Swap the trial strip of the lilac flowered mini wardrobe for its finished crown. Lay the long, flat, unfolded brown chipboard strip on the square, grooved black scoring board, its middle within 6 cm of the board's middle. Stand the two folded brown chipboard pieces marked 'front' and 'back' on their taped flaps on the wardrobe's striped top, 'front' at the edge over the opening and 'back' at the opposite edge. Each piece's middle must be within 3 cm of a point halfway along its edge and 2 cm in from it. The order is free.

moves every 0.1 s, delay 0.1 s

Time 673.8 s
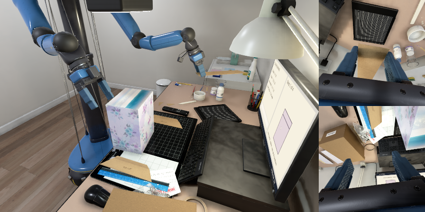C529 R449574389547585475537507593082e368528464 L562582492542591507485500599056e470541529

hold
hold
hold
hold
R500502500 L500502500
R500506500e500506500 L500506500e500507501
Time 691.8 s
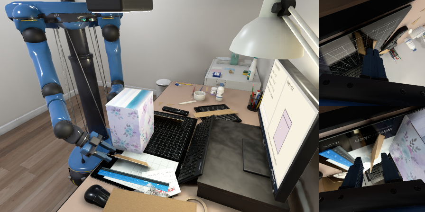C529 R445645395576565503520472594039e358595460 L480647487582555515529437572000e421624557

R490498502516505497496
R491498502515505497500
R492499502514504497500
R494500502511503498500
R496501502508502499500
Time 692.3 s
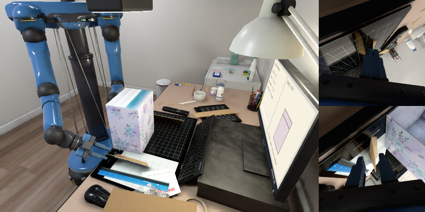C529 R440644396580558514526444579030e355593456 L480647487582555515529437572000e421624557

R498502503505501499500
R499501502502501499497
R499500501501501500497
R499500501500500500497
hold
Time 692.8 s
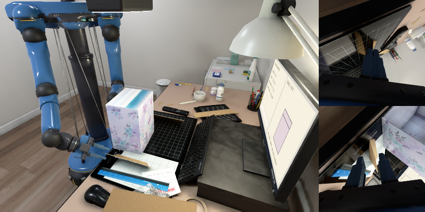C529 R439645397582555517527437573030e354593456 L480647487582555515529437572000e421624557

R500500500
R500500500500500500473
hold
hold
hold
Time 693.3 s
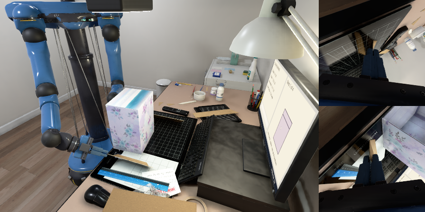C529 R439645397582555517527437573001e354593456 L480647487582555515529437572000e421624557

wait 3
R500498500 L500499500
R500495500e500495499 L500495500e500496500
R500490500e501489499 L500490500e500490500
R500485500e500484499 L499486501e500485500
R500481501e500481500 L499482501e500482500
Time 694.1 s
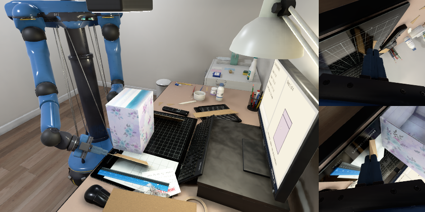C529 R439643397582555517527437573000e354591456 L480644487582555515529437572000e421622557

R500477501e500480501 L500477500e500479500
R500475500e499480501 L500474500e500479499
R500476500e500481501 L500475500e500480499
R500477500e499481501 L500477500e500480499
R500479501e500481500 L500479501e500480500
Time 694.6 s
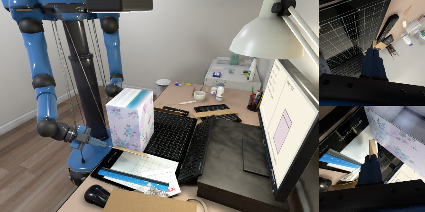C529 R439630397582555517527437573000e354580456 L480632487582555515529437572000e421611557

R500480501e500480500 L500481501e500480500
R500480500e500479500 L500481500e500480500
R500479500e500480500 L500479500e500480499
R499480500e500480500 L500480500e500480500
R499480500e500480500 L500480500e500480500
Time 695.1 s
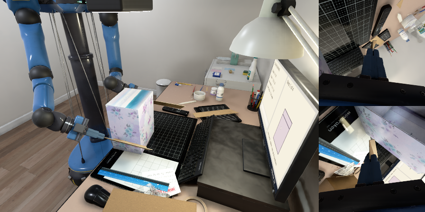C529 R439619397582555517527437573000e354569456 L480620487582555515529437572000e421600557

R500480500e500480500 L500480500e500480500
R500481500e500480500 L500481500e500480500
R500480501e500480500 L500480501e500480500
R500479500e500480500 L500479501e500480500
R500480500e500480500 L500481500e500480500
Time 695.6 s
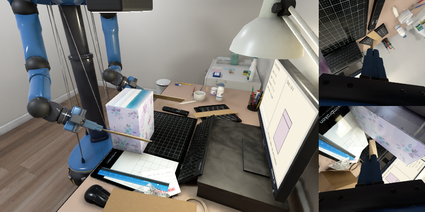C529 R439608397582555517527437573000e354558456 L480609487582555515529437572000e421589557

R500481500e500480500 L500481500e500480500
R500480500e500480500 L500479500e500480500
R500480500e500480500 L499480500e500480500
R500479501e500480500 L499480500e500480500
R500479501e500480500 L500479500e500480500
